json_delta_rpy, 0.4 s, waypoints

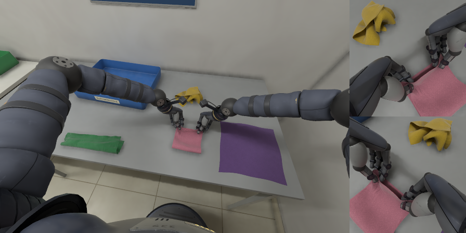R 526 -39 34, -44 29 -85, 89 26 -38, 0, tips 16 37 125, 21 51 126, 4 53 126, -13 50 122, -28 52 109. L 527 57 35, -44 -30 -85, -89 26 37, 0, tips 15 -41 122, 21 -55 125, 5 -54 124, -13 -52 121, -28 -54 109. Base. Head 10 52. Camera 124 13 643, 60 11 -79, 17 -98 0

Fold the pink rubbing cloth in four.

{"right": {"position": {"x": 0.5, "y": -0.6, "z": -0.1}, "rotation": {"roll": 0.1, "pitch": -0.3, "yaw": 0.0}, "grip": 0.09, "thumb": {"thumb_x": -0.6, "thumb_y": -0.6, "thumb_z": -0.9}, "index": {"index_x": 0.6, "index_y": 10.0, "index_z": 0.8}, "middle": {"middle_x": 0.0, "middle_y": 5.0, "middle_z": -1.0}, "ring": {"ring_x": 0.0, "ring_y": 7.0, "ring_z": 0.0}, "little": {"little_x": 0.0, "little_y": 7.8, "little_z": 0.0}}, "left": {"position": {"x": 0.1, "y": -0.3, "z": -0.6}, "rotation": {"roll": -0.1, "pitch": -0.3, "yaw": 0.0}, "thumb": {"thumb_x": 1.0, "thumb_y": -2.0, "thumb_z": -0.1}, "index": {"index_x": 0.0, "index_y": 4.0, "index_z": -1.0}, "middle": {"middle_x": 0.0, "middle_y": -0.9, "middle_z": 1.0}, "ring": {"ring_x": 0.0, "ring_y": 0.1, "ring_z": -0.1}, "little": {"little_x": 0.1, "little_y": 0.0, "little_z": 0.0}}, "base": {"forward": 0.0, "left": 0.0, "turn_left": -0.1}, "head": {"pan": 0.1, "tilt": 0.0}}
